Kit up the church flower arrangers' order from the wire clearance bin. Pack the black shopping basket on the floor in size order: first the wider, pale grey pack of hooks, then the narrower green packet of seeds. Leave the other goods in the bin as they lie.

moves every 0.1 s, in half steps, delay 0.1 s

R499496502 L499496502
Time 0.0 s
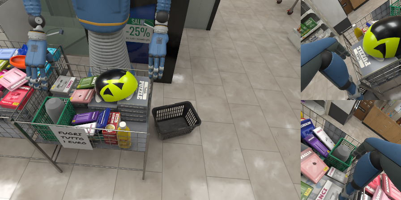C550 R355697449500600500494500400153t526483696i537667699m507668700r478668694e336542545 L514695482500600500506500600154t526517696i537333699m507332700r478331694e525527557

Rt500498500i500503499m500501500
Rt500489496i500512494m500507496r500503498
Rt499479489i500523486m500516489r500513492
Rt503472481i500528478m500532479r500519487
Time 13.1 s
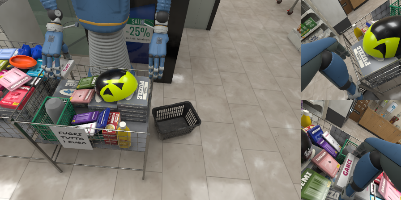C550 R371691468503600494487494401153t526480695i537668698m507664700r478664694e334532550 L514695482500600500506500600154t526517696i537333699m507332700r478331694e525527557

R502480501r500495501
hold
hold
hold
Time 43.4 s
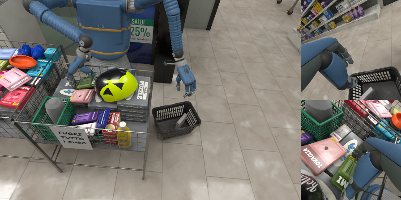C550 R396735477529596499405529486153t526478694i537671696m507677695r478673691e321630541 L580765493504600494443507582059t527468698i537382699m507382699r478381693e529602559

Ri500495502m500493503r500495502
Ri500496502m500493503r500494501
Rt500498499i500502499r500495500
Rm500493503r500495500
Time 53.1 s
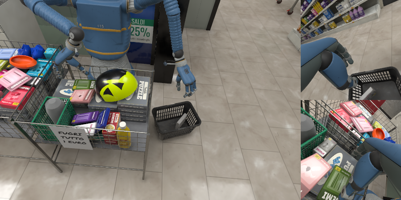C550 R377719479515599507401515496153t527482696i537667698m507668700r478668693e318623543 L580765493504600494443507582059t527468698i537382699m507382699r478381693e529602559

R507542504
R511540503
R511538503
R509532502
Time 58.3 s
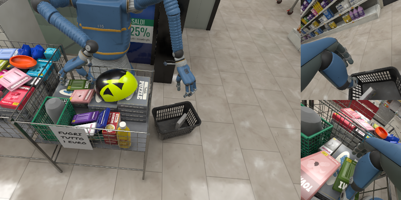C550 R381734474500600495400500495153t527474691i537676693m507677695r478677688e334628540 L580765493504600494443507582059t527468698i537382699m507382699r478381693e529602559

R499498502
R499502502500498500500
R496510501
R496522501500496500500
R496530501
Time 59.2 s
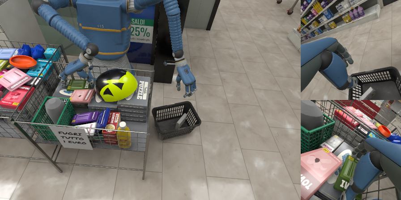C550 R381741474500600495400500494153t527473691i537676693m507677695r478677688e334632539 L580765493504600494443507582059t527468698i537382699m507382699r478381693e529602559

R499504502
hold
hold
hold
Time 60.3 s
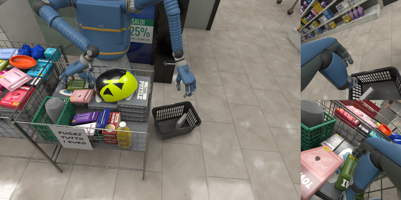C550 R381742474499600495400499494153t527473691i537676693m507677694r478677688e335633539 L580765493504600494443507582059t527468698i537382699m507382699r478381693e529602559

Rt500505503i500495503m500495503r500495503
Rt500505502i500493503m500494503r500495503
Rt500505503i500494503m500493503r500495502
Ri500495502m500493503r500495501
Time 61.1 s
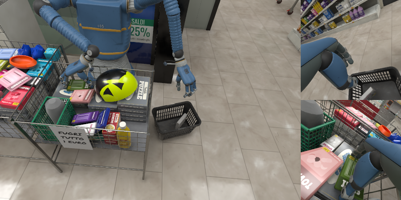C550 R381742474498600495400498494153t527480696i537668698m507672698r478664693e335633539 L580765493504600494443507582059t527468698i537382699m507382699r478381693e529602559

hold
Ri500502499
Rm500495501
Rm501500500r500501500
R501502504498500494500t500507502i500497501m500498500r499500500
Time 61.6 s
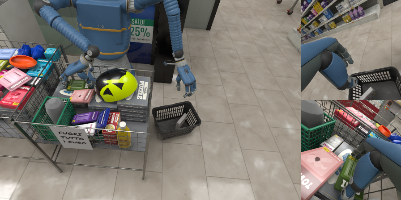C550 R381742474498600495400498494153t527480695i537670697m507670698r478665694e335633539 L580765493504600494443507582059t527468698i537382699m507382699r478381693e529602559

Rt500513503i499494502m500496500r500499500
Rt500517504i499491503m500494501
R501502502r501497501
Rt499517505i500487505m500489503
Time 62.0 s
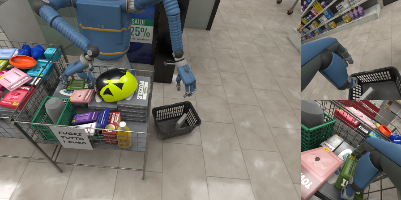C550 R381742474498600495400498493153t527485697i537668698m507670698r478666693e335633539 L580765493504600494443507582059t527468698i537382699m507382699r478381693e529602559

L499496502
Rm500491502
Rm500494501
hold
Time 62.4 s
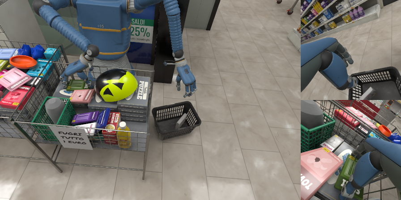C550 R381741474499600495400498494153t527484697i537667698m507667699r478666694e335633539 L580765493504600494443507582059t527468698i537382699m507382699r478381693e529602559

hold
R501502504e499518496
R501498504
R501488502
R501472502
R500448500
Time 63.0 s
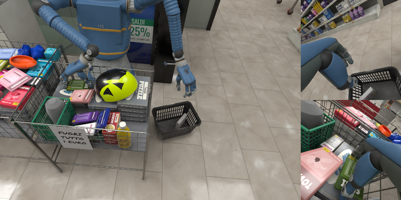C550 R381740474500600495400499493153t527484697i537667698m507666699r478666694e334633539 L580765493504600494443507582059t527468698i537382699m507382699r478381693e529602559

R498420501
R498400499
R498390499e518434520
R499386496e523432523
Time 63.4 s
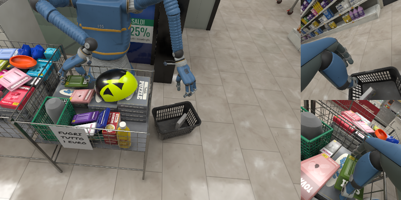C550 R381725473500600494400500494153t527484697i537667698m507666699r478666694e332624542 L580765493504600494443507582059t527468698i537382699m507382699r478381693e529602559

R499384496e525434524
R499384496e530434529
R497386497e530438529
R497388497e535438532
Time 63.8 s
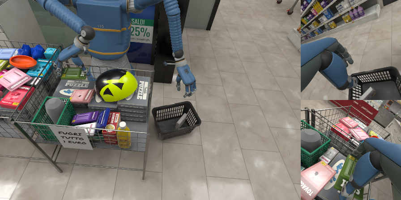C550 R381706472501600495400500494153t527484697i537667698m507666699r478666694e335610548 L580765493504600494443507582059t527468698i537382699m507382699r478381693e529602559

R497390497e537444532
R497408497e534458526
R498432499
R498458501t501518505i500489504m500496501r499497501
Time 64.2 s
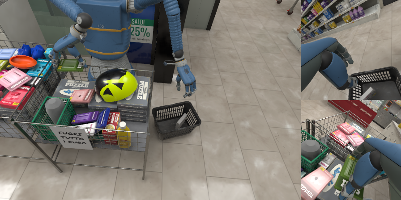C550 R381689472501600495400500494153t527484697i537667698m507666699r478666694e338600553 L580765493504600494443507582059t527468698i537382699m507382699r478381693e529602559

hold
hold
hold
R508490506498496499500 L496480499501498502500t500497500i500503500m500504500r500504500
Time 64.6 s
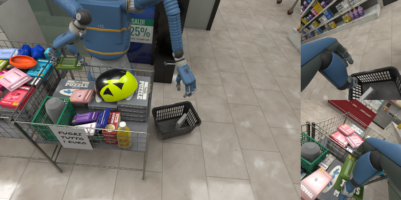C550 R381687471500600495400500494153t528483696i537666699m507666700r477665694e339599554 L580765493504600494443507582059t527468698i537382699m507382699r478381693e529602559

R521480509497490497500 L493458496503494505500i500504500
R547462515494480493500 L484420488505488511500t500501500i500499500m500499500
R569448519494472491500 L478388485508484516500t500496500i500501500m500501500
R589436524491464488500t498519504r500498500 L474364480511482520500t500499500i500502500
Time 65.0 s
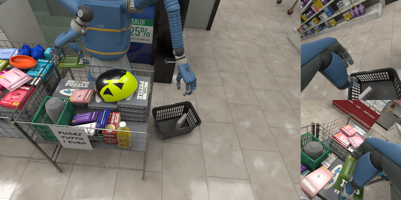C550 R388683473504600493401503484153t528484697i537666699m507666700r477665694e338595556 L578755491499600496438502579056t527466698i537383699m507384700r478385693e527594564

R595432525490462486500 L472352478514480521500t500496500i500503500
R600430526490460484500 L471348477514478523500t500490498i500506499m500504499
R599430524490460484500 L471346477512478524500t500499500i500500501m500501500
R599430524490458484500 L471348477512478522500t500503500m500499500
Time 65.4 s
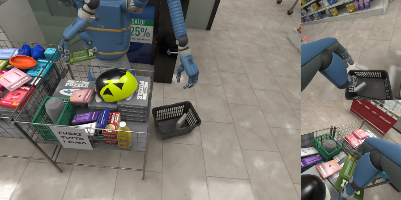C550 R406671477513598489408508461153t527484697i537666699m507666700r477665694e338588561 L572730488485599503429487569044t527458697i537389699m507388699r478385693e520580574

R599430524490458484500 L472348478512480522500i500498501
R599432524490460484500 L468350479512480524500t500503501
R597434522490460484500 L464350480512480524500
R599438522490460484500 L461354483513478526500
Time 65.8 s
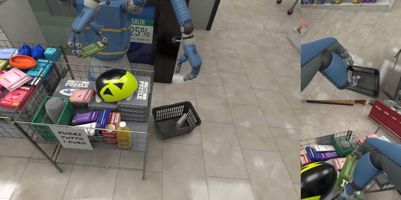C550 R424660481524596488422512439153t527484697i537666699m507666700r477665694e338584565 L566704484471595507423472558052t527464698i537387700m507386699r478385693e515572581

R600444519490458484500 L455356487515476525500e485494500
R599448516490460484500t500519505i500490503r500496501 L448360491515476527500
R599452516489460482500 L443364494516476529500
R599454514489460482500 L437368498516476529500
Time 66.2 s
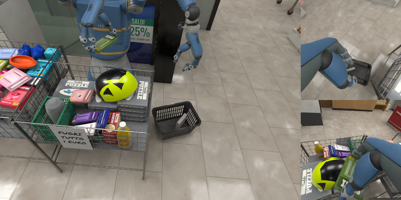C550 R442651484534594490440513421153t527483697i537666699m507666700r478665694e339583566 L557680482455589509421456543052t527464698i537387700m507386699r478385693e510569583

R598458512489458482500 L433372503516474531500
R598462510489458482500 L425378507517474533500
R600466509489460482500 L422384510517472533500
R599466507489460482500 L417390513517474535500
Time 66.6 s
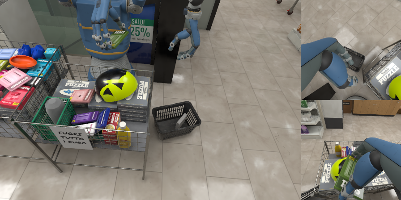C550 R460644486544590495463512408153t527483697i537666699m507666700r478665694e340586564 L544658482439579507424440525052t527464698i537387700m507386699r478385693e507567583

R599466507489460482500 L413396516517474535500
R599468505489460482500 L412400521517474535500
R599468505487460483500 L410404521517474533500
R595470506489462482500 L413408523517474533500
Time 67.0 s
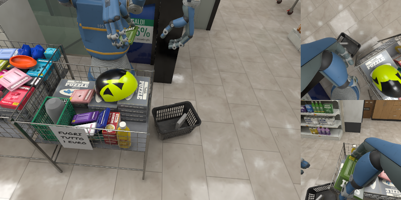C550 R479639487551586502488509401153t527483697i537666699m507666700r478665694e344591560 L529640485425566501434425506052t527464698i537387700m507386699r478385693e505565585

R588470506489466482500 L417414522516476531500
R567478505492474486500 L434432517513482526500
R548484502493482487500 L454452512509490518500
R523490500 L475474507505496511500
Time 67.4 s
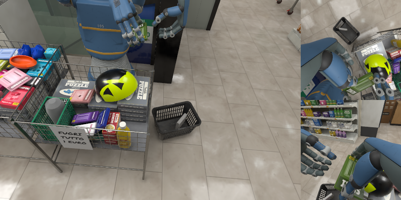C550 R492635488556583508507505400153t527483697i537666699m507666700r478665694e349597557 L516628487416555495446416492052t527464698i537387700m507386699r478385693e503563587

hold
hold
hold
hold
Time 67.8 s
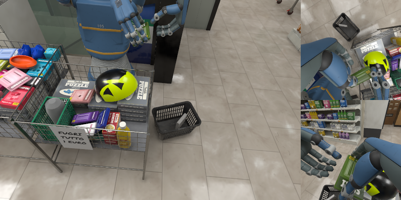C550 R494634488558581508508503400153t527483697i537666699m507666700r478665694e349597556 L515626487415553495448415491052t527464698i537387700m507386699r478385693e504564587

hold
hold
L497498505
Rt501520505i500491503m501498500 L498498507
hold
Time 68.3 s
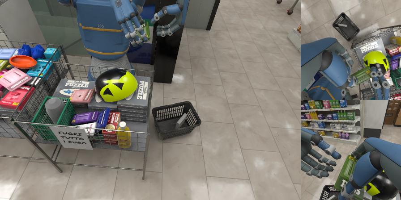C550 R494634488558581508508503400153t527483697i537666699m507666700r478665694e349597556 L515626487415552495448415491052t527464698i537387700m507386699r478385693e504564587

L497496505500500500500
hold
hold
L490502503t500494500i500506500m500505500r500505500
L482506501
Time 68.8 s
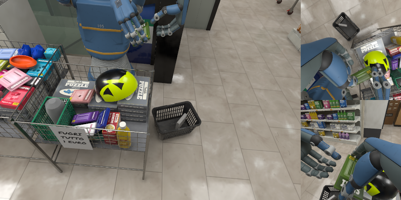C550 R494634488558581508508503400153t528484697i537667699m507666699r478665694e349597556 L515626487415552495448415491052t527464698i537387700m507386699r478385693e504564587

L463518501i500507500
L448524499t500496500i500507500m500505500r500505500
L438532500t500496500i500507500
L437532498t500496500i500507500m500505500r500504500
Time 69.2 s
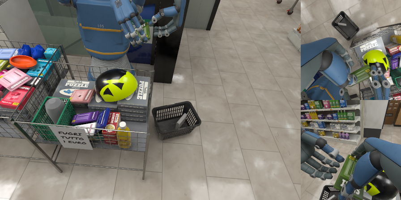C550 R494634488558581508508503400153t528484697i537667699m507666699r478665694e349597556 L509630487415552495449415491037t527457698i537396700m507393699r478392693e500562588

L451526500t499495500i500507500m500505500r500504500
L465518501t499495500i500507500m500505500r500504500
Rt499520505m500497500 L482506503t500495500i500507499m500505500r500504500
Lt500495500i500507499m500505500r500504500
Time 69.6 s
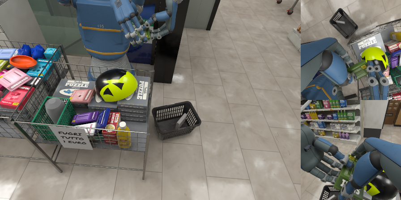C550 R494634488558581508508504400153t528484697i537667699m507666699r478665694e349597556 L501635486415552495449415491024t526451698i537405700m507399699r478397693e495561589

Lt500495500i500503500m500505500r500504500
Lt500495500i500501500m500505500r500504500
Lt500500499m500505500r500504500
Lm500505500r500504500
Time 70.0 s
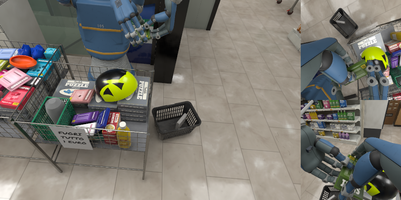C550 R494634488558581507508503400153t527484697i537667698m507667699r477665694e349597556 L501635486415552495448415491016t527447699i537407700m507405699r478402693e495561589

Lt500498499i500502499m500499500r500505500
Lt501490498i500506498m500500499r500508500
Lt501482496i500509497m500502498
Lt502478494i499512496m500505498r500503499
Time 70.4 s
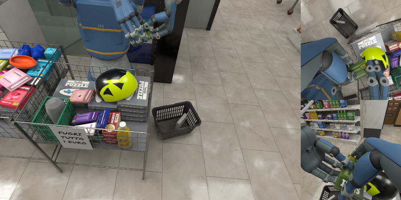C550 R494634488558581508508503400153t527484697i537667698m507667699r477665694e349597556 L501635486415552495448415491014t527447698i537407700m507406699r478408694e495561589

Lr501505498
Rt499514504i500492503m500497500r500496501 Lt502480494
Rt500505501i500497501m500499500r500499500 Lr501504498
Rt500499500i500501500m500501500r500501500
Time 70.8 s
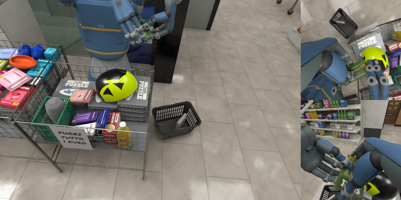C550 R494634488558581508508504400153t527483696i537667699m507667699r477665694e349598556 L501635486415552495448415492013t527446698i537408700m507407699r478408694e495561589

Rt500499500i500503499m500503500r500503500
Rt500498500i500505498m500504499r500504499
Rt500496499i500506497m500504498r500504498
Rt500488493i500510494m500510493r500510494
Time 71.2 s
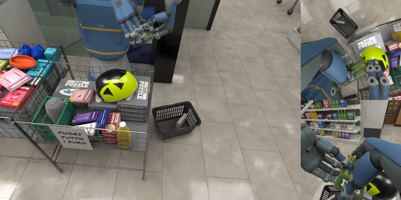C550 R494634488558581508508504400153t527481696i537670697m507671698r477669693e349597556 L501635486415552495448415491012t527446698i537407700m507407699r478409693e495561589

Rt500488493i500504497m500510494r501511493 Li500513496r500502499
Rt499491494i500507495r501509495
Ri500504497
Rt499500499
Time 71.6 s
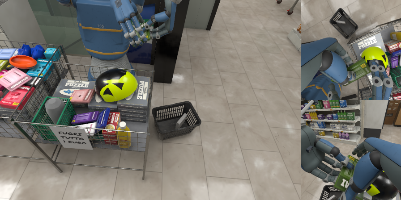C550 R494634488558581507508503400153t527469689i537678692m507680692r478680687e349597556 L501635486415552495448415491012t527446698i537407700m507407699r478408693e495561589

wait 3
R497496503
R492490502
R486480502
R471460501
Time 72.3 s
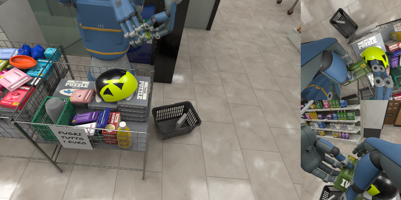C550 R494634488558581508508503400153t526470689i537680691m507680692r478681687e348597556 L501636486415552495448415491012t527446698i537407700m507407699r478408693e495561589

R458444498 L501496504t500481494
R437440496 L514498505499504496500
R422448494 L533504506496508493500
R406472496 L568512507492518486500
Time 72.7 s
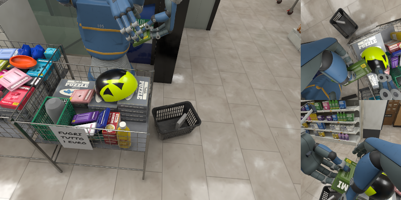C550 R486626487558581507508503400153t526470689i537680691m507680692r478681687e341594557 L502636487415553496447415492012t527446698i537407700m507407699r478408693e496561589

R396496496 L600520509487524481500
R386514499 L625528511485530475500
R383518502502498501500 L631534511483532473500
R377510505 L630544507482532472500
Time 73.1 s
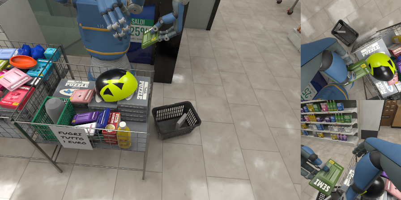C550 R469625486559581506508502400153t526470689i537680691m507680692r478681687e322595557 L520640488422563505438422506012t527446698i537407700m507407699r478408693e503564587

R374502508 L625556505482532470500
R373498510 L618572500482532470500
R374498510 L608590495482532470500
R381500510 L596606489482530470500
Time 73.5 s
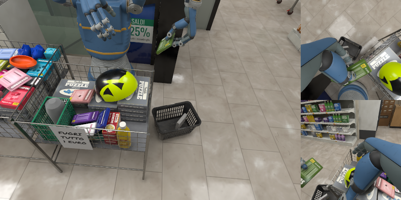C550 R447626487559581506508502400153t526470689i537680691m507680692r478681687e302597560 L543652489435575513429435527012t527446698i537407700m507407699r478408693e511567587

R389500510 L587620484484530471500
R413500508 L577626480484528471500
R437498506 L571630479485528473500
R468498504 L565634481483526473500
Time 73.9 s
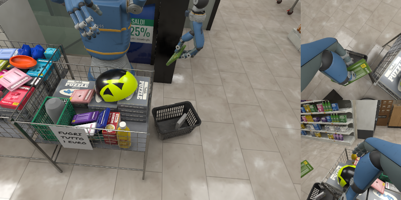C550 R429626488559581506508502400153t526470689i537680691m507680692r478681687e288600563 L559674486451585518428449546012t527446698i537407700m507407699r478408693e518571583

L560638484483524475500
L553640488483522475500
L544644493484520477500
L532646498484518477500
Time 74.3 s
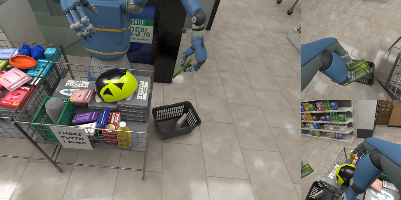C550 R427626488558581508508503400153t526470689i537680691m507680692r478681687e288600563 L571699483466592517430463561012t527446698i537407700m507407699r478408693e524578579

L524650504486516479500
L515652509487512481500
L507654513488510485500
L498656517488508487500
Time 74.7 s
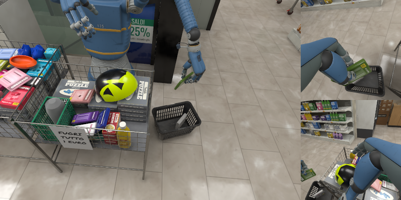C550 R427626488558581508508504400153t526470689i537680691m507680692r478681687e288600563 L576726483478597514434475570012t527445698i537407700m507407699r478408693e529586573

L491656521491506488500
L486656524491504488500
L482654525491504490500
L482654525491504490500
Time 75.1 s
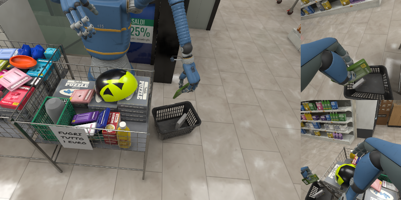C550 R427626488558581508508504400153t526470689i537680691m507680692r478681687e288600563 L576754486486598510435483574012t527445698i537407700m507407699r478408693e531599563

L482656525491504490500
L484656525491504490500
L482656525491504490500
L484654527492504492500e491642434
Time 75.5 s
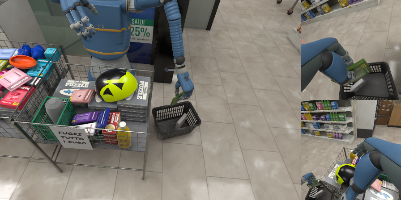C550 R427626488558581508508503400153t526470689i537680691m507680692r478681687e288600563 L574781489492599506437490577012t527445698i537407700m507407699r478408693e532617552

L482654527492504492500e486650440
L482652525492504492500e482654447
L483642523491504490500e481650458
L487612520
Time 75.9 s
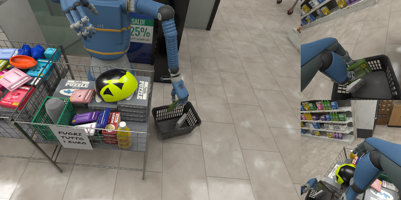C550 R427626488558581508508503400153t526470689i537680691m507680692r478681687e288600564 L572809493497600503439496579012t527445698i537407700m507407699r478408693e529641543

L489576515495502495500
L494536508
L493512504498500499500
Lt499482495
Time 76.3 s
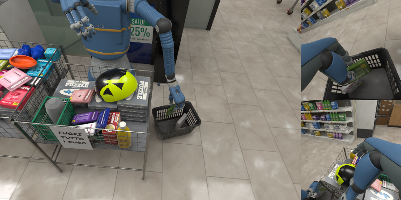C550 R427626488558581508508504400153t526470689i537680691m507680692r478681687e288600563 L571822495500600500440500580012t527445698i537407700m507407699r478408693e529652541

R499498502
L501496502
hold
hold
